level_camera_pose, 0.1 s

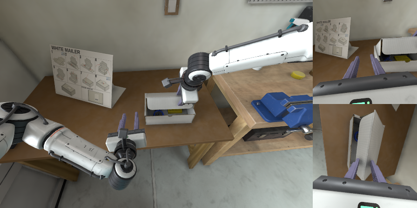R 111 418 399, -2 91 42, -4 -42 91, 43. L -115 451 321, -10 31 95, 99 -6 12, 44. Base. Head 0 49. Camera 575, 0 75 66, 100 0 0
R528605350498591542496458591043 L471613330490531595599494512044 B500500500 E500500

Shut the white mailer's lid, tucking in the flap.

R528607349498588548496452588042
